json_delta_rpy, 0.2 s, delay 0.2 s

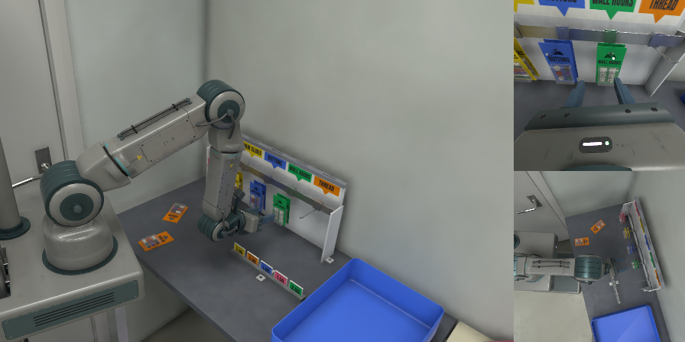R 604 59 125, 92 28 -28, 33 -93 14, 55. Base. Camera -15 -847 906, 47 73 -50, 86 -50 8

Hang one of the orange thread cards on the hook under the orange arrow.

{"arm": {"position": {"x": -21.4, "y": 34.8, "z": -3.6}, "rotation": {"roll": -17.0, "pitch": -0.2, "yaw": 7.0}}}
